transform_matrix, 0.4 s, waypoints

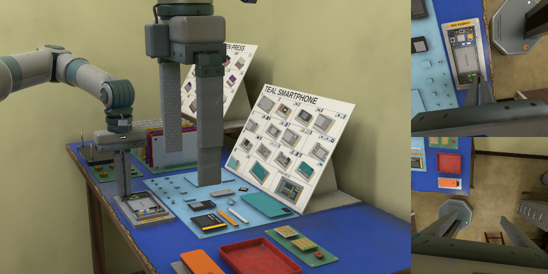R 389 -349 1118, 0 0 -100, 0 -100 0, 128. L 418 307 837, 0 0 -100, -100 -7 0, 6. Base. Camera 219 -871 1285, 33 91 -25, 94 -35 -2
right matrix: 1.000 0.000 -0.002 0.389 0.000 -1.000 0.001 -0.349 -0.002 -0.001 -1.000 1.118; gripper: 0.128
left matrix: 0.074 -0.997 0.001 0.418 -0.997 -0.074 -0.005 0.307 0.005 -0.001 -1.000 0.837; gripper: 0.006
base: 0.000 0.000 0.000

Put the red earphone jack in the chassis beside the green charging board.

right matrix: 1.000 0.000 -0.001 0.389 0.000 -1.000 0.002 -0.349 -0.001 -0.002 -1.000 1.118
left matrix: 0.084 -0.996 0.002 0.418 -0.996 -0.084 -0.005 0.307 0.005 -0.001 -1.000 0.835; gripper: 0.007
base: 0.000 0.000 -0.001
